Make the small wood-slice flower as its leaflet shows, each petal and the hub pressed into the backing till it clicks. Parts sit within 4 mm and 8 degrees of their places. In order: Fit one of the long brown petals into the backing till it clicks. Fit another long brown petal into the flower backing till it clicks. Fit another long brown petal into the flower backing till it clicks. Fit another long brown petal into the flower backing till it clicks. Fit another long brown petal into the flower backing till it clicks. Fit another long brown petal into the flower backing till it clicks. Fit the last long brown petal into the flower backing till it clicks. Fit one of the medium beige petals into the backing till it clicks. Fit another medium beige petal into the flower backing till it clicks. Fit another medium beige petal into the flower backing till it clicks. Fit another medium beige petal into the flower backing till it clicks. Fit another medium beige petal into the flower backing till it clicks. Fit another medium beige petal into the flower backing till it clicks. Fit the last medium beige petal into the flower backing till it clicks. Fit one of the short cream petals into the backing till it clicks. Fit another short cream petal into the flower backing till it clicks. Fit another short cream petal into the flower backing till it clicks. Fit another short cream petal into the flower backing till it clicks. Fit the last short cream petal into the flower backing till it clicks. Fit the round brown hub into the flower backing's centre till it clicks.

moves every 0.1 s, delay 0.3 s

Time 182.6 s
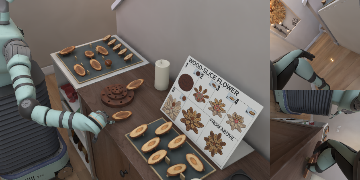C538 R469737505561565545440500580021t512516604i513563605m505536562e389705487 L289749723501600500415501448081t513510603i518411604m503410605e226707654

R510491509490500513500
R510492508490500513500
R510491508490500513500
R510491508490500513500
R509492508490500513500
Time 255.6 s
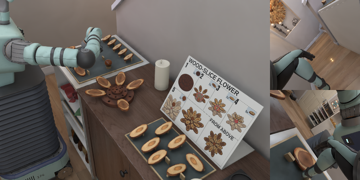C538 R418735607486598511418494444069t513498605i517579605m503581605e441685547 L289750724501600500415500448081t513510603i518411604m503410605e226707654

R499504499t500505500i500494500m500495500
Rt500505500i500494500m500495500
R499499499t500504500i500494500m500495500
Rt500501500i500498500m500495500
Rt500499500i501500500m500495500
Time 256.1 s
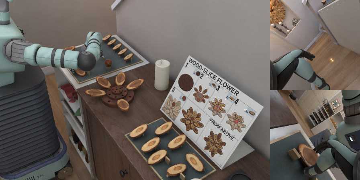C538 R418740608485598511418494444054t513505605i517570605m504573605e441688548 L289750724501600500415500448081t513510603i518411604m503410605e226707654

Rm500495500
Rm500495500
Rt500507500i500496500m500499500
Rt501518499i499490499m500497499
Rt501528496i499484498m500493498
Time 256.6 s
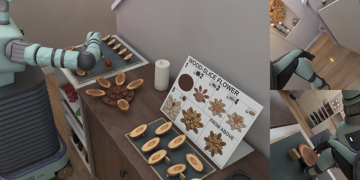C538 R418740608485598511418494444052t513504604i518569605m504567605e441688548 L289750724501600500415501448081t513510603i518411604m503410605e226707654

Rt502529495i499483497m500491498
Rt502529495i499480497m500489498
hold
hold
R500490499i500481496
R500480499e500494500
